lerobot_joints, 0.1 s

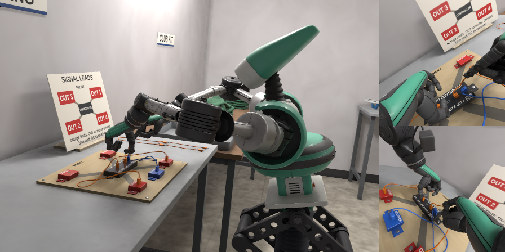R joints 124 43 -107 118 -114 33 -111, 514 42 83, 4 42 -91, 84 48 25, 0, tips 26 81 91, 21 107 124, 6 43 74, -10 41 66, -22 39 60. L joints 127 60 -108 114 75 -56 61, 566 157 67, 0 -19 -98, -100 7 -2, 12, tips 17 -28 107, 17 -66 108, 6 -43 74, -10 -40 66, -21 -39 60. Torso joints 158. Base. Camera 46 1324 419, 24 -95 -19, -96 -26 8
{"right_j1.pos": 123.7, "right_j2.pos": 43.2, "right_j3.pos": -107.1, "right_j4.pos": 118.2, "right_j5.pos": -114.2, "right_j6.pos": 32.9, "right_j7.pos": -111.5, "right_grip.pos": 0, "right_thumb_x.pos": 25.8, "right_thumb_y.pos": 81.1, "right_thumb_z.pos": 91.0, "right_index_x.pos": 20.9, "right_index_y.pos": 107.3, "right_index_z.pos": 123.6, "right_middle_x.pos": 6.3, "right_middle_y.pos": 43.4, "right_middle_z.pos": 74.0, "right_ring_x.pos": -9.9, "right_ring_y.pos": 40.6, "right_ring_z.pos": 65.9, "right_little_x.pos": -21.5, "right_little_y.pos": 38.7, "right_little_z.pos": 60.0, "left_j1.pos": 126.7, "left_j2.pos": 59.5, "left_j3.pos": -108.1, "left_j4.pos": 114.4, "left_j5.pos": 75.2, "left_j6.pos": -56.3, "left_j7.pos": 61.0, "left_grip.pos": 12, "left_thumb_x.pos": 17.5, "left_thumb_y.pos": -27.8, "left_thumb_z.pos": 106.6, "left_index_x.pos": 17.4, "left_index_y.pos": -66.0, "left_index_z.pos": 107.5, "left_middle_x.pos": 5.8, "left_middle_y.pos": -43.1, "left_middle_z.pos": 73.7, "left_ring_x.pos": -9.7, "left_ring_y.pos": -40.1, "left_ring_z.pos": 66.3, "left_little_x.pos": -21.3, "left_little_y.pos": -39.0, "left_little_z.pos": 59.6, "t1.pos": 158.5, "forward.pos": 0.0, "left.pos": 0.0, "turn_left.pos": 0.0}

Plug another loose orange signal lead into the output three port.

{"right_j1.pos": 123.8, "right_j2.pos": 44.2, "right_j3.pos": -106.8, "right_j4.pos": 119.2, "right_j5.pos": -115.8, "right_j6.pos": 34.8, "right_j7.pos": -108.9, "right_grip.pos": 3, "right_thumb_x.pos": 19.3, "right_thumb_y.pos": 41.6, "right_thumb_z.pos": 105.0, "right_index_x.pos": 14.9, "right_index_y.pos": 97.8, "right_index_z.pos": 125.6, "right_middle_x.pos": 6.4, "right_middle_y.pos": 43.3, "right_middle_z.pos": 74.0, "right_ring_x.pos": -9.9, "right_ring_y.pos": 40.6, "right_ring_z.pos": 65.5, "right_little_x.pos": -21.5, "right_little_y.pos": 38.6, "right_little_z.pos": 60.0, "left_j1.pos": 127.1, "left_j2.pos": 58.6, "left_j3.pos": -107.6, "left_j4.pos": 113.5, "left_j5.pos": 76.9, "left_j6.pos": -58.0, "left_j7.pos": 62.3, "left_grip.pos": 12, "left_thumb_x.pos": 17.8, "left_thumb_y.pos": -27.6, "left_thumb_z.pos": 106.2, "left_index_x.pos": 17.3, "left_index_y.pos": -65.5, "left_index_z.pos": 107.5, "left_middle_x.pos": 5.7, "left_middle_y.pos": -43.2, "left_middle_z.pos": 73.9, "left_ring_x.pos": -9.7, "left_ring_y.pos": -40.1, "left_ring_z.pos": 66.5, "left_little_x.pos": -20.8, "left_little_y.pos": -38.8, "left_little_z.pos": 59.2, "t1.pos": 158.5, "forward.pos": 0.0, "left.pos": 0.1, "turn_left.pos": 0.0}
